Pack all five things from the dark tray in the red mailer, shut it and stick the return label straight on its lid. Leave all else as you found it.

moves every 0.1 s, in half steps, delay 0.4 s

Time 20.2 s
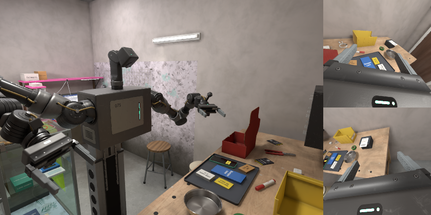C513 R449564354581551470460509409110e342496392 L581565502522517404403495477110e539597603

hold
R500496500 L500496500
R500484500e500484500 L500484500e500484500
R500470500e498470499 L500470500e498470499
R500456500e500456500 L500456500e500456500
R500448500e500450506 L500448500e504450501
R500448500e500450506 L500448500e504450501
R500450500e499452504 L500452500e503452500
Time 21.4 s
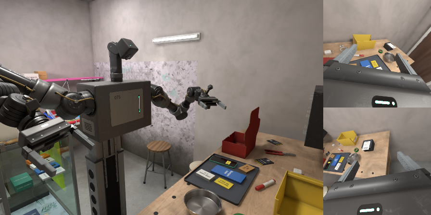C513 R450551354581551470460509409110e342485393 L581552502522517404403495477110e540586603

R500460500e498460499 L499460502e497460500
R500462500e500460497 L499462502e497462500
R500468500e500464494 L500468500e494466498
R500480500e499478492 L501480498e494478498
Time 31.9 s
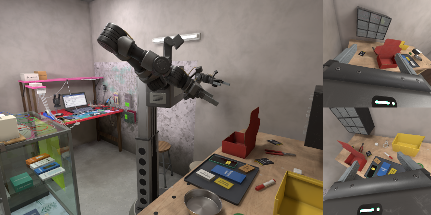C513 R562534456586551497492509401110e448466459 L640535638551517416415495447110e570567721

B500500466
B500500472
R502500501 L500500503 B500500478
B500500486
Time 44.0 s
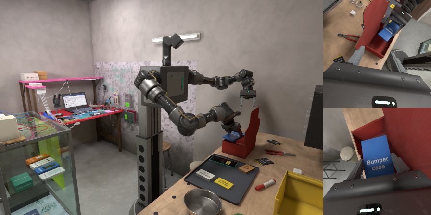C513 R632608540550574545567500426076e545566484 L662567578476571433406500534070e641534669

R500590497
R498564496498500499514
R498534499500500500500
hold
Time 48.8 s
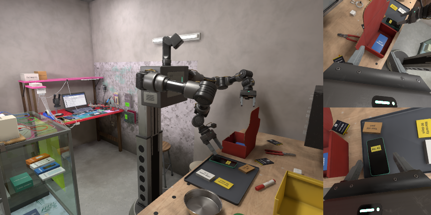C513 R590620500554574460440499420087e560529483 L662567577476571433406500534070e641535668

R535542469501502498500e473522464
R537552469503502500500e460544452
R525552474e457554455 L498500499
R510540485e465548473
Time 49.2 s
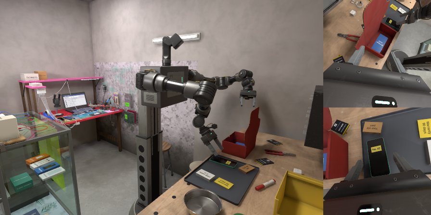C513 R592622498554574459440499420087e559529481 L662567578476571433406500534070e641535668

R501522496e481528486
L499498502
R500500503
R502500501500500500460 L500500500
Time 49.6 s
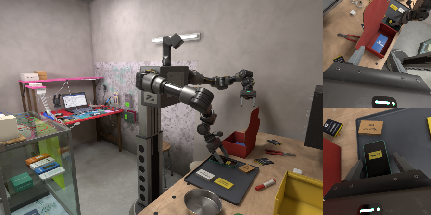C513 R598633493553575459439500421087e552539474 L662567577476571433406500534070e641535669

R500500500500500500460
R500500500500500500460
hold
R499500502500500500460
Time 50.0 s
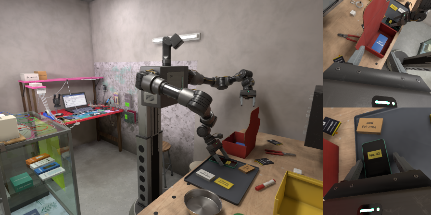C513 R598633494553574460439500420087e551540473 L662567578476571433406500534070e641535669

R499500502500500500490
R499500502500500500490
R500500500500500500490
hold
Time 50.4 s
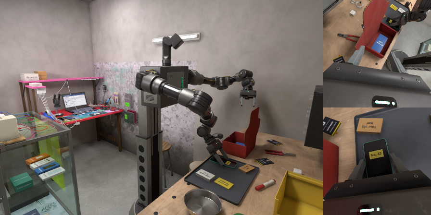C513 R598633494553575460439500420071e551540473 L662567577476571433406500534070e641535668

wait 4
R498500499
hold
hold
R500500497
hold
hold
R498474499
R499446502500496500500
R505432510500484500500
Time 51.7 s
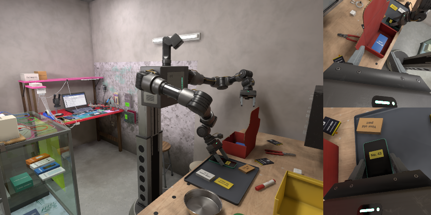C513 R598633494553575460439500420071e551540473 L662567577476571433406500534070e641535669

R510436519500474500500
R513450525500466500500
R513466525500462500500e474454459
R512476526501460498500e463466460
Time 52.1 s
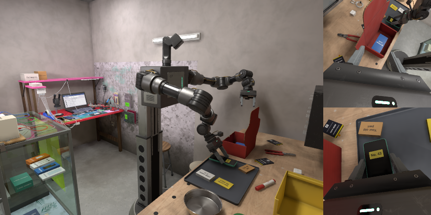C513 R598626494554575461441500419071e551534470 L662567577476571433406500534070e641535669

R512476526501460498500e452486448
R510474525501460498500e451490453
R511472528501460498500e459486462
R514474530501462498500
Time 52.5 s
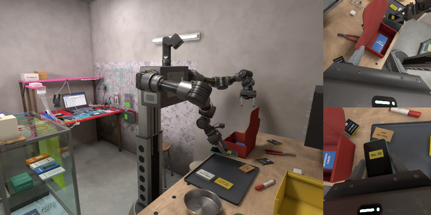C513 R600618498561575473460499408071e548526465 L662567578476571433406500534070e641535669

R518476531500462500500
R524480537500460500500
R532482543501460498500
R540486548501460498500
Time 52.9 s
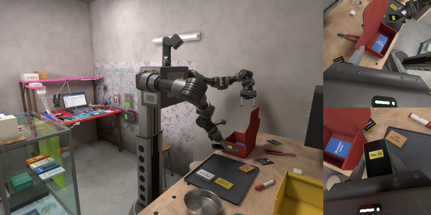C513 R602613503566575491487500401071e540523457 L662567577476571433406500534070e641535668

R547490553500462500500e530488523
R555494558500462500500e539492534
R563496565500460500500e546496542
R568500569500460500500e551504552
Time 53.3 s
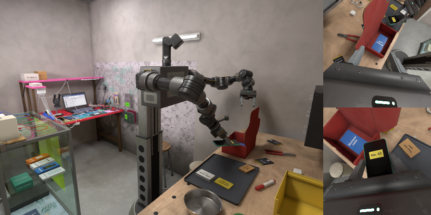C513 R608608512566574513519500402071e538520456 L662567577476571433406500534070e641535669

R569500570500462500500e554504560
R569500570500462500500
R568502569500464500500
R561520563501466498500
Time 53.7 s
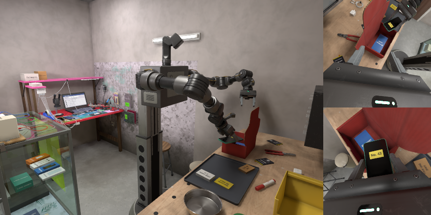C513 R620607525559575531547500411071e548519465 L662567577476571433406500534070e641534669

R554544554501470498500
R532576530498482499500
R509596511498494499500e506590539
R498588499e493582523
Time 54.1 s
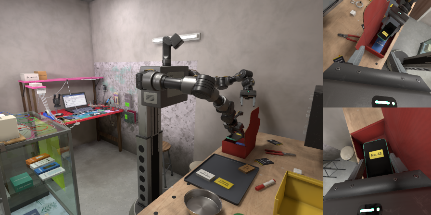C513 R633608538549575544566500425071e556521476 L662567577476571433406500534070e641535669

R495562496500502500512e491560516
R497532497
hold
hold
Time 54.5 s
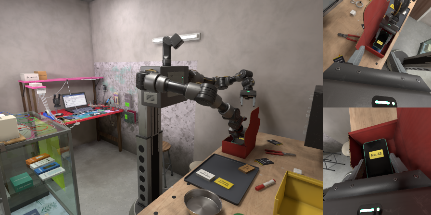C513 R640625546542574552577500436071e561539490 L662567578476571433406500534070e641535669

hold
hold
hold
R498500499
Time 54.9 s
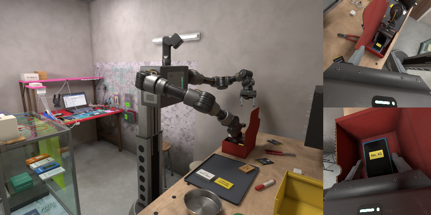C513 R640630546543574551577500436083e561543491 L661567577476571433406500534070e641534669

R498496499
R494474492
R487446484
R480418475500502500500
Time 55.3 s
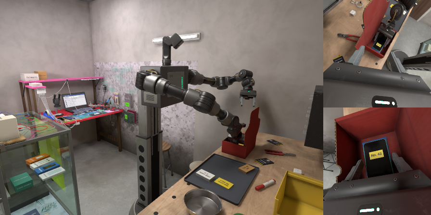C513 R640631546543575551577500436083e561543491 L662567577476571433406500534070e641535669

R471406470500506500500
R463420463501520498500
R456448459501530498500
R455476461503536500500
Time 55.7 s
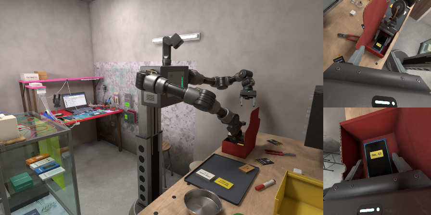C513 R639625544543575551576500435083e560538487 L662567578476571433406500534070e641534669

R457490461502540501500
R459498462500540500500
R459500462501538498500e474500472
R457500461501538498500e474500472
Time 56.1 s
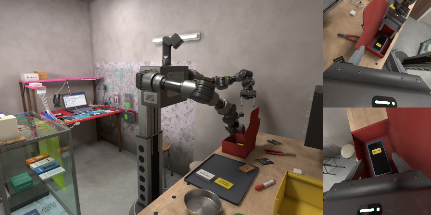C513 R632609537550574545567499426083e554526473 L662567577476571433406500534070e641535669

R456500459500540500500
R451500455500540500500
R447504449500540500497
R442508442498540499500
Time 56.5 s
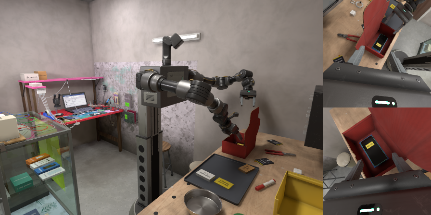C513 R622608528562573528541500409083e545526463 L662567577476571433406500534070e641535669

R437510438498540499496
R430512432498538499500e467508477
R426516426500538500500e466504476
R423518423500540500500
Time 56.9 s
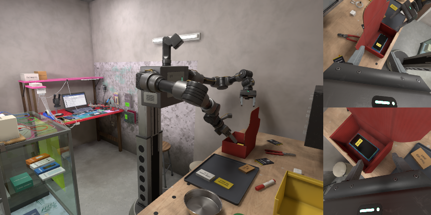C513 R613608519567573511516500401083e541527459 L662567577476571433406500534070e641535669

R419520420498540499496
R417520418498540499500
R419520417500540500500e481510489
R419522417499540502500e497510500
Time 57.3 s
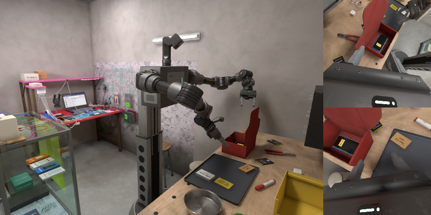C513 R599610505569572492488500401079e534529453 L662567577476571433406500534070e641535669

R419522417497540500496e512518510
R423520423497538500500e533512523
R428520430499536502500e574478546
R437514432499534502500e591452560
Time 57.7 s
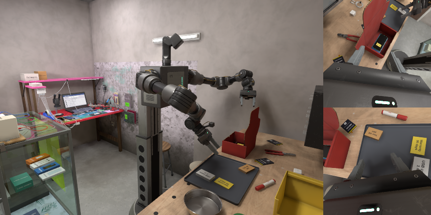C513 R580614486563572471457501410075e526532448 L661567577476571433406500534070e641535668

R447510436496530502500e578462557
R462508452496522502500e547482538
hold
hold
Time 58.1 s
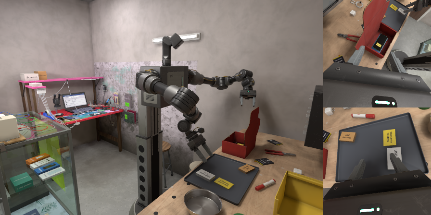C513 R564618471554571456436502424071e537529455 L661567577476571433406500534070e641535669

R500500497
hold
R503508497
R508522491e456508465
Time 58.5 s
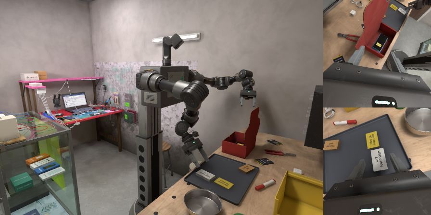C513 R558620464548571449427501432071e542527460 L662567578476571433406500534070e641535669

R510542485e428518443
R514554481e425518449
R512554484500498500500e448514466
R509540492e472510484
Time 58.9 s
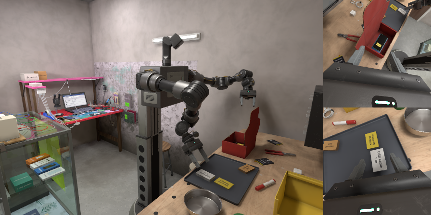C513 R559621463548571448427500432071e539528457 L662567578476571433406500534070e641535669

R504522501e488504495
R502508504
hold
R499500502501500498460
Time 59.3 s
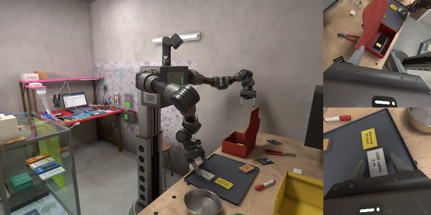C513 R561630459548571448426499432071e529531450 L661567577476571433406500534070e641535669

R500500500500500500460
R500500500500500500460e488506495
R499500502500500500460e488506495
R499500502500500500490e494504498
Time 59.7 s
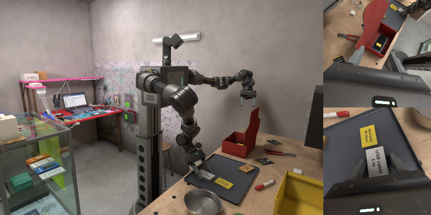C513 R562633460548571448427499432071e528532449 L662567578476571433406500534070e641535669

R500500500500500500490e494502498
R500500500500500500490e490504494
R500500500500500500490e493504496
Re497502497
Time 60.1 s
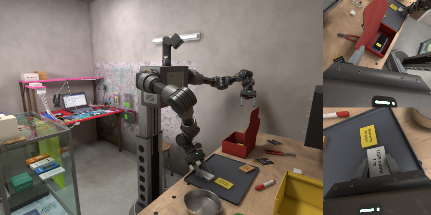C513 R562633460548571448427500432049e526533448 L662567577476571433406500534070e641535669

hold
hold
hold
hold
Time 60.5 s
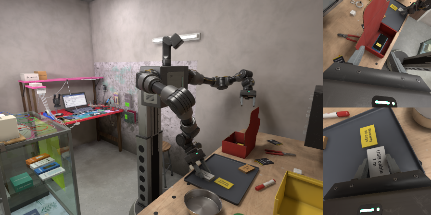C513 R562633460548571448427499432049e525533448 L662567577476571433406500534070e641535669

R500474503e459510478
R505446507500496500500e421522466
R523436520500486500500e440508472
R547444540498472499500e475488486
R564458558498464499500e489480491
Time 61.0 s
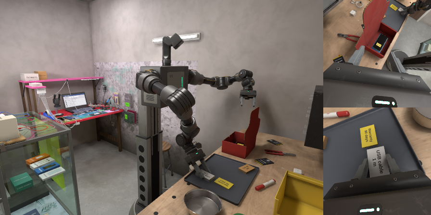C513 R562633460548571448427499432049e525533448 L662567577476571433406500534070e641535669

R570472566501462498500e492482491
R570476566501460498500e493492496
R569476567501458498500e496504502
R568478569501458498500
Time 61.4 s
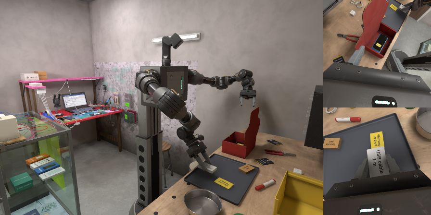C513 R568621466554571455437499422049e513534442 L661567577476571433406501534070e641535669

R564480566501460498500
R566480565501460498500
R569480567501460498500
R567480566500460500500
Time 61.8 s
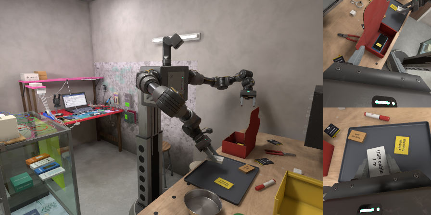C513 R580617478564571469458499409049e513534442 L662567577476571433406500534070e641535669

R564482566500460500500e548478521
R561482563500460500500e546478521
R561482563501460498500e547480528
R560484565501462498500e546482526
